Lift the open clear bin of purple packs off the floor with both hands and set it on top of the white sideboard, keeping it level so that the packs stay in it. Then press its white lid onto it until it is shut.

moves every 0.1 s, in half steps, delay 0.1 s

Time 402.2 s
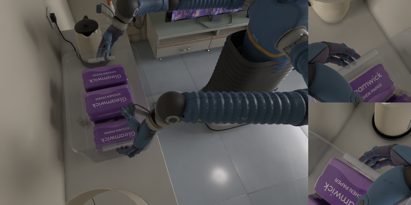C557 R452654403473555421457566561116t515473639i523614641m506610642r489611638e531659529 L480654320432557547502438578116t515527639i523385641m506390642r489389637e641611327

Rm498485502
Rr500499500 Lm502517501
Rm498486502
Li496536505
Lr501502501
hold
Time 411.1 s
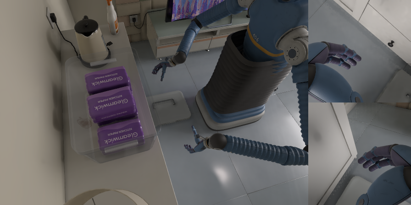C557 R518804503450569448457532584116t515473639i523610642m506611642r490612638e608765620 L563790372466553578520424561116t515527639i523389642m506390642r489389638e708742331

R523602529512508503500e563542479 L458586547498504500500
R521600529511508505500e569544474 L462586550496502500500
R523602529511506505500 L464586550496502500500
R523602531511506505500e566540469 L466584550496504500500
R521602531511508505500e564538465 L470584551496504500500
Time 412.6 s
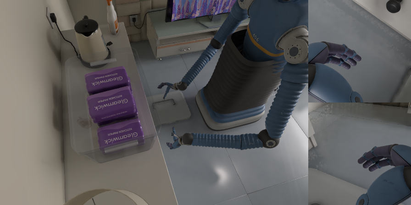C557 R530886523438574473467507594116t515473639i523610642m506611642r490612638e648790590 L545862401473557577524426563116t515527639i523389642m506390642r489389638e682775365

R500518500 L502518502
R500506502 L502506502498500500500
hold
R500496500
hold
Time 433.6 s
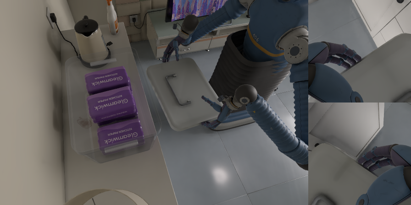C557 R533713463482555419452567556116t515473639i523611642m506613642r490612638e574763570 L573713376440561551487430570116t515527639i523389642m506387642r490388637e696729321

R495384477490490497500e404386509 L503384510507496505500e481398455
R495388477492490497500m498474501e419392501 L503386512509496505500m498529501r499505501e480406463
R495386477493490495500e430396494 L503386512509496505500e464436480
R495384477491490495500e438392495 L503382512509496505500
R497384477490490497500m498474501e443380509 L501384512509496505500m499529501r500504501
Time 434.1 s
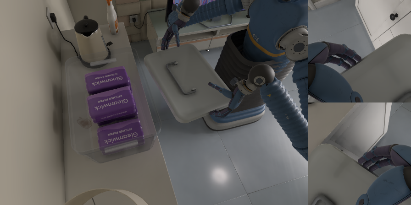C557 R530683460487555418449567554116t515473639i523611642m506612642r489611637e547729574 L575683375437562547483430569116t515527639i523389642m506387642r489388637e689701309

R497386477490490497500e447366522 L499386512507498505500
R496388479r499493502e459362525 L498388514507498505500m499530501
R498394480491492495500m498473501e471370525 L497394512509498505500e439462501
R498398480e481376524 L493400509509498507500e466442494
R499404478493494495500e488382519 L491406507m499531501e483430492
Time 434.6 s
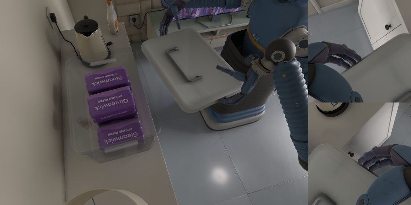C557 R527655456491555417446567551116t515473639i523611642m506612642r489612637e534690580 L576655374435562544480430568116t515527639i523389642m506387642r489388637e671690308

R497406475e494384515 L487406505507500505500r501504501e489426491
R493406473490496497500e499392508 L480406500507500505500e491426495
R490406469m497472501r500492502e499414490 L475408493e488428499
R482410462491498495500e500418480 L464412482507502505500e488438501
R475416455491500495500e498430466 L449418472507504505500e483446504
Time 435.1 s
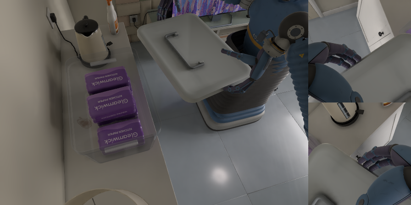C557 R523631452492555417445567550116t515473639i523611642m506612642r489612637e532657584 L572631370434561544480430568116t515527639i523389642m506387641r490388637e666668307

R466426448490502497500m498471501e496454451 L434430464507506505500e485446504
R458446445488504499500e493478441 L422446459507508507500e498448502
R448466442488506499500e491488439 L409464453507510511500m499531501e505454505
R445478439488506499500 L405478453507508511500r499504502e498460504
R443490437490506501500r500494501 L401492452507508511500e479482506
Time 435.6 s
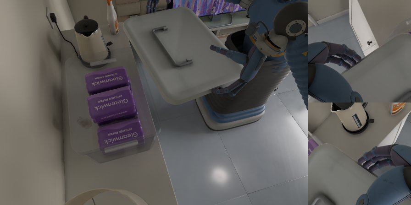C557 R509617441487555417448567553116t515473639i523611642m506611642r489611638e532641573 L553617356437561548485430570116t515527639i523389642m506388642r490389637e664651308

R441498437490506501500 L399498452507508511500e463498508
R437510434490506501500 L399508454507508509500
R433510436488506501500 L396508456505508509500m498531500r500503500
R435510436488504501500m498472500r500495501 L398510458505506511500
R433514438490504501500e495516437 L400514460507506511500
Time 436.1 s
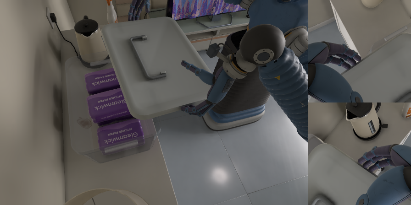C557 R489618427479553418449566555116t515473639i523611642m506611642r489611638e531639560 L528619339439560551491430571116t515527639i523389642m506389642r489389638e654647311

R433518438490504501500e497512437 L400518462507506509500
R433520438490502501500e497518435 L398518464505506509500
R432522442490502501500r500496501e499518436 L399518466505506509500e432504528
R432524444490502501500e499520436 L405522471507504509500r500501500e432504532
R440518449490502501500r500497501e501516438 L414516478507504509500e438502533
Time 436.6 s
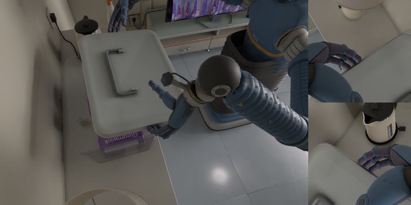C557 R469624414474552418450565557116t515473639i523611642m506610642r489610638e531640547 L503625324439558554497431572116t515527639i523389642m506389642r489390638e638647317

R447520454490500501500m498473501e503520442 L423518485505504509500
R454518460490500501500r500497500e502520446 L432516492m499530501r500500501
R466512466e504518452 L444510497
R479508473r500498500e503516460 L459506505507502507500
R491502477m498474501e502512466 L473500511m499529501
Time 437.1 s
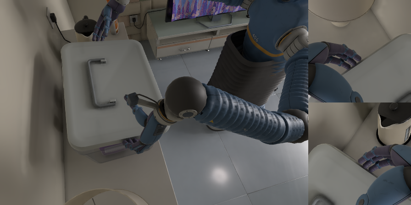C557 R454629407472550418450565557116t515473639i523611642m506610642r489610637e532640535 L487630316439557554499431572116t515527639i523389642m506389642r489389638e626645324

R502500480492498499500 L484498514
Rr500499501
Rm498474501 Lr500500499
R510496487 Lm499529501
Rm498474501
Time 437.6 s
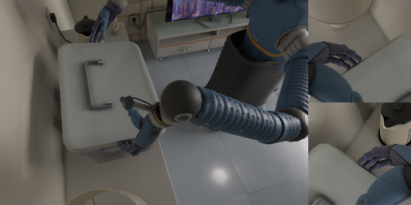C557 R452629406471550419450564558116t515473639i523611642m506611642r489611638e533640533 L485631315438557554500431572116t515527639i523389642m506389642r489389638e624645325

L494496519
R508500487493496495500 L492500519508504501500
R506506487495496493500 L490506521510504497500r500499500
R506514487495496493500r500499500 L490514521
R508516487495496495500 L491520521510502501500m499528501
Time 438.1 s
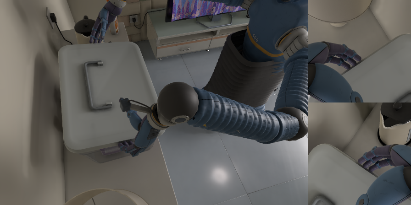C557 R451631406472551419451565558116t515473639i523611642m506611642r489611638e533640533 L484633315439557555498430571116t515527639i523389642m506389642r489388637e623645326

R508514487m498474501 L491518521
R505510489 L489512523
R501506492 L485504526
R495500493 L481498528
R493498495 L476494529
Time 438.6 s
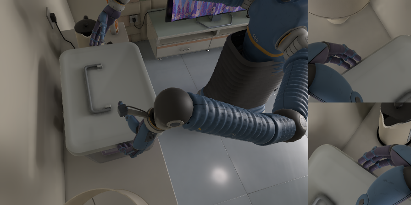C557 R450635407472552419451565559116t515473639i523611642m505611642r490611637e532642533 L482637315440557555498429571116t515527639i523389642m506389642r489388637e622648325

R491498495 L477494527
R493502493 L479496526m500529501
R495504489493498495500m500475501 L481496524508504503500
R497504488 L481496524508504501500m501529501
R499504488493496493500 L483496522508502499500
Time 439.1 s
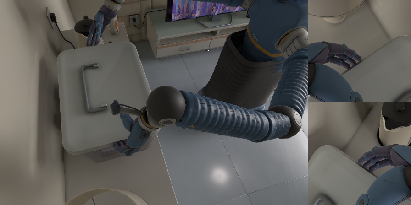C557 R446636408473553420453566559116t515473639i523611642m505611642r489611637e532643532 L478638317440558556497429570116t515527639i523389642m505389642r489388637e619647328

R499506488493496493500r499500500 L485498522506502497500
R500506486493496491500 L485500522506504497500
R500508486493496491500m500475501 L486498520508504497500
R502508486493496491500 L486498520508502497500r500501501
R502506486493496493500r500499500 L488498521508502499500
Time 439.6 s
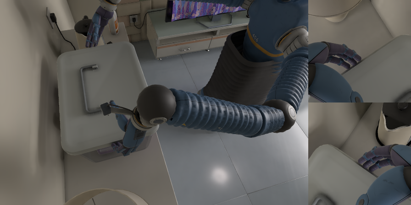C557 R444638408476555420457568559116t515473639i523611642m506611642r489612637e533642528 L476639317444561556493429570116t515527639i523389642m507389642r489388637e614644332

R504504486493498493500 L490498521508502499500m498528500r500501500
Rr500499501
R508498485m498475501 Lm498526501
R508498487492496499500r500499501 L493496521m498526501
hold
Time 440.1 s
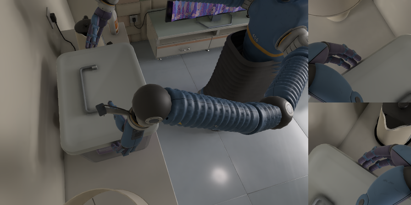C557 R443639408477556420459569560116t515473639i523611642m508611642r489612638e534642526 L476639317446563556490429570116t515527639i523389642m507391642r489389637e611642335

Rm497476501 L494496519m497525501
R509498493r500499500 L497496512507504505500
R508496501492498499500e500508504 L502496504507504507500m497524501
R507492511492498501500m497476501r500499500 L507492493507502507500m498523501
R506482515492498503500m497479501 L510482487505500507500m499520501
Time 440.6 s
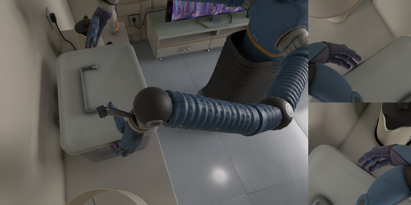C557 R442639409477555420458569559116t515473639i523611642m506606643r490611638e533642528 L476640316445561557492429570116t515527639i523389642m505396643r489389637e612643334

R507466511m497483500 L509466495m499514501
R510454499m498489500r500501500 L505454509m500508500
R514458480m499495500 L497456526504502502500m500505500
R516472464m499497500 L491470539m500503500e480484520
R517490456m500494500 L488488547m500504500
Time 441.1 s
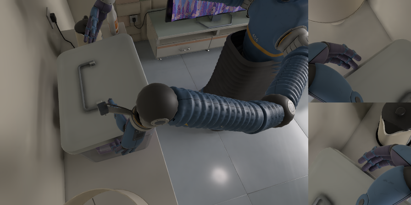C557 R443631409476553419457569558116t515473639i523611642m504606643r490612638e534639529 L476632315444560558494428569116t515527639i523389642m505395643r489389637e611640335

R517506456m500488501 L488502549m500509501
R516512466r500496501 L489510543r500502501
R515516472m498478503r499491502 L490512535m499523503r500507502
R515516478m498474504r498488503 L493512529i500504501m499526503r500511503
R515516478m497472504r498485503 L493510527m498530503r500513504
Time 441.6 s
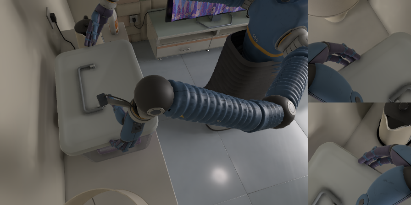C557 R444634405475556421457567561116t515473639i523611642m508621639r491621635e535639524 L475636320444562555493430571116t515527639i523385641m507378640r490379635e612641334

R513516477m497470504r498483504 L491510527i500506502m498532503r500515504
R513520477m496469504r497483504 L491514527i499506502m498533503r499516504
R511520475m495469504r496483504 L489516527m498534502r499517504
R511520473m494470504r495484504 L487516529i498504501m497534502r499517504
Rm494470504r495484503 Lm497534501r498516503
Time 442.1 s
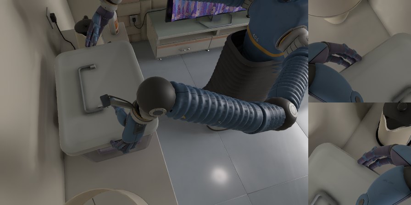C557 R444636406474557422456565562116t515473639i523608642m509614640r492614636e534640525 L476637319443563554493432573116t515527639i524391642m508383641r491385636e613642333

Ri500504499r495485503 Lm497533501r498515503
Ri500505499m493471504r494485503 Li497499501m496533501r498514503
Ri500507499 Lm496533500
Ri500508499m493472504r493486504 Li497497500
Ri500503500m493473504 Li497496500m497533500r498513503
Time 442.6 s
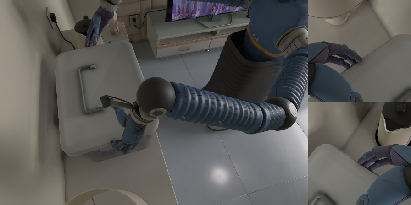C557 R444637407473558423455564563116t515473639i523612642m507611641r492611637e534640525 L476638318444564553493433574116t515527639i523393643m507387642r490388637e613643333

Ri500499500r493487504 Li497495500m497534500
Ri500497500r493487503 Li497494500
R516516466m494473503r493488503 L486510537i498493499
R516518466r493488503 L486514537
R514520465r492488503 L484516536i498492498
R514522465 L484518534m498534499
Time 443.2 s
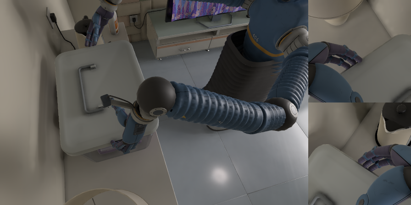C557 R444636407473558423455563563116t515473639i523611642m506611642r491611637e534640525 L476638318443564552493433574116t515527639i523393644m506386642r489388638e613643333

R514524465r492489503e497528490 Li498490497
Rm494474502 Lr499513502
L482518536i497488497
Rr492491503 Li497487497
Rm494476502r492492502 Li497486497
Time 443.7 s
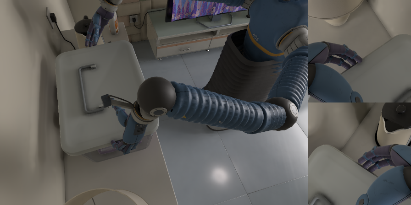C557 R444637407473558423455563563116t515473639i523611642m506609642r490609638e534640525 L477638318444564552493433574116t515527639i523394643m506387641r489389637e613643333

L482518536i497485496m498533500
R514524463m495477502r493493502 L482520536i497484496
R514526463m495478503r493494502 L482522536i497483496
R515526461 L482526536i497482495
R513526461m493480504r496494502 Li497481495r499512502
Rm493481504 Lm497533500
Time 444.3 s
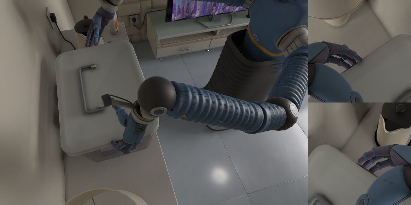C557 R444637407473558423455563563116t515473639i523611642m507608641r486610638e534640525 L477638318444564552493434575116t515527639i523394643m506387641r490389637e614643332

Rm492481504r497494502 Li496480494
Rm492482504 Li496479493r498511503
R510526463479494490500m491483505r498494502 Li496478493
L480526534i496477493m497532501
R510530463m491484505r499495501 L480530534i496476493
R510532463 L480532534i496475492
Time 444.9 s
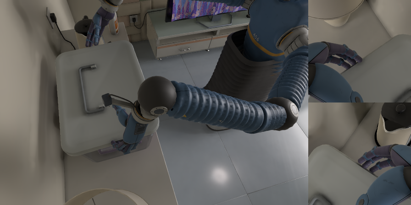C557 R444637407473558423455563563116t515473639i523611642m507608641r486611638e534640525 L477638318444565551493434575116t515527639i523394643m506387641r490389637e613643333

R510534463m490485505r500495501 L480534534i495475492r498511503
R510536463r500495501 L480536534i495474491
Rm489486505
Rm488487506r500496501 Li495473491r498510502
Rm487488506 Li494473490
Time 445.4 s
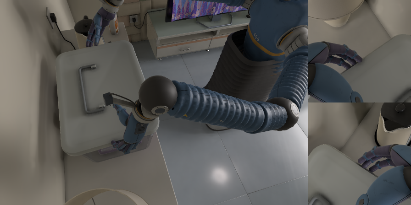C557 R445638407472558423454563563116t515473639i523611642m509608641r488610638e534641525 L477638319443565551494435576116t515527639i524393643m506387641r490389638e614644332

Rr500497501 L478534534526502501500i494472490
Rm486489506
Rm485490506 Li494471489m496532501
Rr500497501
R506532466m484490506 L480532530
R503528472m483491506 L481528524i493470488
R503522478r500497500 L484522516
R504512486m484491505 L486508515i499503501m497527502r498506502
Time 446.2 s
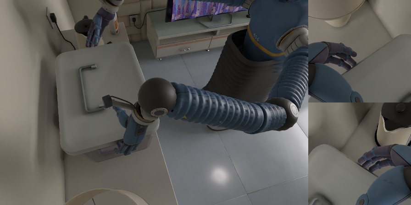C557 R444638407473558423455563563116t515473639i523611642m506609643r489611638e534641525 L477640317444565551492434575116t515527639i518367634m506394640r489393638e613644332

R505508493r501498500 L492488515i505517508r499503502
R504504498m488493503r501500500 L497482512i506522509m499521503r500500501
R506500503m489494502r501503500 L499480508i504515505m500521502r500499501
R505498509m491495501 L504482502m500519502r501498500
R503498512m494494500 L504488496m500516501r501496499
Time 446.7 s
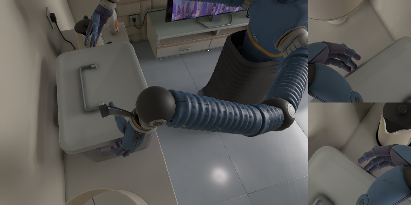C557 R443636409476555420455567559116t515473639i523611642m497612645r486610638e533642529 L476637315444561556494429570116t515527639i523389642m503401644r488394640e613642333

R500498516m497493500r503501499 L505494491m501510500r502495498
R500504514m499494499r503501499 L505502491m501503500
R501512510m505499498 L505510495m502493499
R499514506m508502497r502503500 L502512498m502483499
Rm507503498r503502500 Lm501482498
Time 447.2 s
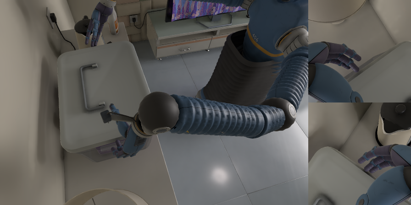C557 R443637412477552418456570557116t515473639i523611642m501609643r488611637e532644532 L477638313444558558495427568116t515527639i523389642m505402644r490389638e613643333

Rm504502499 Lm501487498
Rr501500500
Rm501500500
hold
hold
R502504504 L501504506
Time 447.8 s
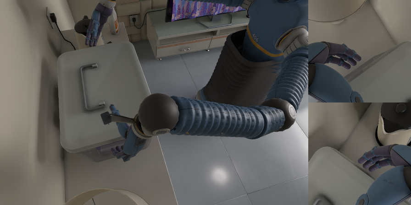C557 R443637412477552418457570556116t515473639i523611642m506611642r489612638e532644533 L477638313443558558495427568116t515527639i523389642m506389642r490389638e613643333

R502506504 L503504506
R502504504
hold
hold
R502498502 L499496508
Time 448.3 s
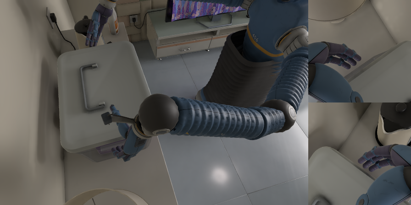C557 R443638412477552418457570556116t515473639i523611642m506611642r489612638e532645533 L477639313443558558495427568116t515527639i523389642m506389642r490389638e614644332

L499496512
R502496500 L496494518
R502494498500502500500 L496492520
R505494493 L495492522500502500500
R505498489 L498496520
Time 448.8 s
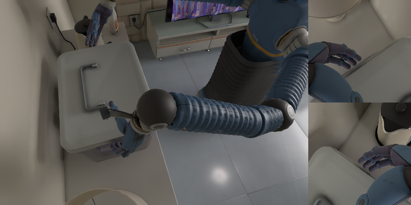C557 R443637411477552418457570557116t515473639i523611642m506611642r489612638e532644532 L476638316444558558495427568116t515527639i523389642m506389642r490389638e613644333

R506500487e505494476 L498498520
R508498487e505496476 L498498518e493498507
R508498487 L496498518e491498509
R508500487 L496498518m499503501
R505502491m499494501r499495501 Lm499505502r499504501
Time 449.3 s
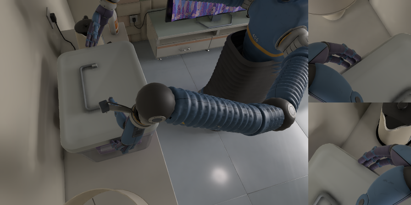C557 R444637408476553419457569558116t515473639i523611642m507616641r490616636e533642529 L476637319444559558495428569116t515527639i523388642m507385641r490385637e613643333

Rm499493501r499494501 Li500501501m498506502
Rm498491502r499493502 L496500514m498508502r498506501
Rm498491502r499492502 Li500502501
Rm498490502r498492502 Lm498509503r499507502
R507496493m498489502r498491502 L498496514m499510503r499507502
R507490495494498499500m498489503 L500490514504500502500m499511503r499507502
R511484495494498501500m498488503r499490503 L504484517503500506500i500502500r499508502
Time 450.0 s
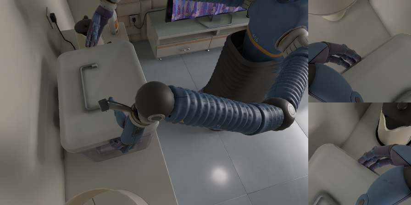C557 R444637408476554419457568559116t515473639i523611642m506615641r490615636e533642529 L475637319444560557494428570116t515527639i523388642m506385642r489386637e613643333

R516478498491498505500m499487503r499490503 L510478519503500508500m499512502
R524480501491498509500m499486502r499489503 L516478522501500512500i500502500m499513502r500508502
R528486503489498511500m499486502 L521482527500502514500m499514502r500509502
R528492501489498511500m500486502r499489502 L519488526500502514500i500502501m500515502
R524494499491498507500m500485502r500489502 L514490522501502510500r500510502
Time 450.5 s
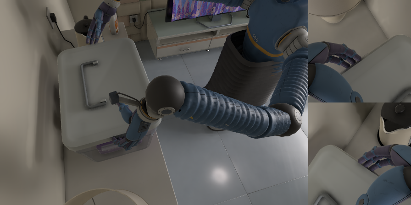C557 R446633410473550418452567557116t515473639i523611642m505614642r489614637e532643535 L479634321440558555499430572116t515527639i523389642m505385642r489386637e619645328

R517496494492496503500 L504494519503502506500m500516502
Rm500485501 Lm500516501
Rm499484501 Lm500517501
Rr499489503
Lr500509502
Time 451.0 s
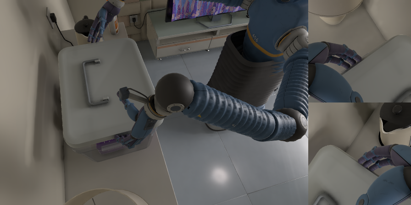C557 R448633411471547417449566555116t515473639i523611642m506613642r490612637e531645539 L481633321437556554501432573116t515527639i523390643m506387642r489388637e622647325

Rm499484501 Lm500517502
Li499500500
hold
Rr499490502 Li500499499m499517502
Rm499484502
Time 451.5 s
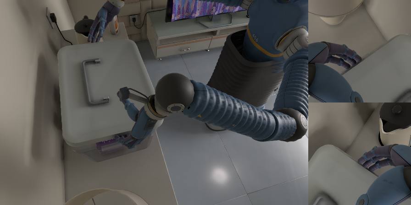C557 R448633411471547417449566555116t515473639i523611642m506612642r490612638e531645539 L481633321437557554501432573116t515527639i523390643m506388642r490389637e622647325

Lm499518502r499508502
R509496489494498501500 L496496518505502505500
R513500489491498505500 L500500520503502510500
R515504490489498507500e497522508 L502504520503502512500m499518502
R515512490489498507500 L502508520503504512500
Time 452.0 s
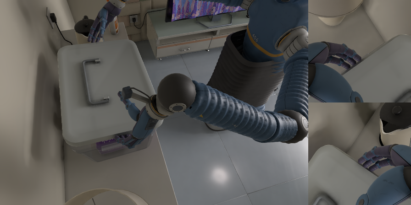C557 R449634412469546417447564555116t515473639i523611642m506612642r490612638e531646540 L482633321435555553503433574116t515527639i523389642m506388642r489389637e624648324

R513512489489496505500m499483501 L500508518503504510500m499519502
R508514485r499490501 L494512513r500507502
R502508480492496501500 L489506509m500519502
R501502476 L487500507
R501498472r499492502 L488496503r500506502
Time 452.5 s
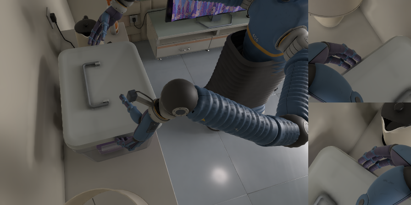C557 R448637411467543416444563554116t515473639i523611642m506611642r490610637e530649543 L481636321434554552506435575116t515527639i523389642m505388642r489389638e627652322

R501496472m499483502 L486496502m500520501
R501496474492498497500 L485496504
R499498476 L485498506506502503500
R499500476495496495500 L487500509506502501500m501519501r500505501
R501500478495496495500 L487502509508502499500r500504501
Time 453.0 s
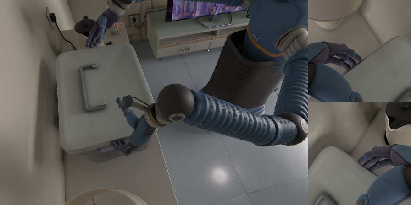C557 R446637408467544416445563554116t515473639i523611642m506612642r489611637e530648539 L479637317434554552506434575116t515527639i523389642m505389642r490390638e625651323

R502500480495496495500r499492503 L487502511508502499500
R502500482495496493500 L486502513508502499500r499503501
R502500482495496491500m500482501 L486502513508502497500
R502502482495498491500 L486504513508504497500r499503501
R502504482495498493500m500482501 L486504514508504497500r499503501
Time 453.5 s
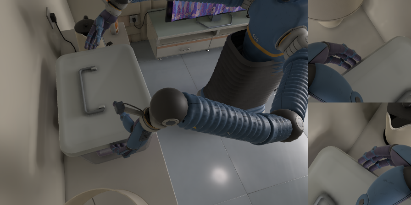C557 R444638406470548417448565556116t515473639i523611642m506611642r490611638e531647534 L477639316437556554502432573116t515527639i523389642m506389642r490390638e621650326

R502504482495496493500m499482501r499493502 L488504515508502499500r499503501
L490502515508502501500r499502501
R506502485
Rm498484502r498495501
Rm498485502 L494494519506502503500
